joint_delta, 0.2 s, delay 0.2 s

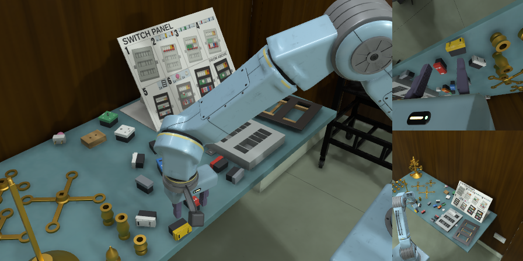R joints -56 39 -15 97 -5 50 40, 450 379 897, 8 -2 -100, 25 97 0, 53. Torso joints 484. Camera 52 750 1475, 57 -60 -57, -73 -69 0

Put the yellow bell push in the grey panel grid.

R448510486522477432530500
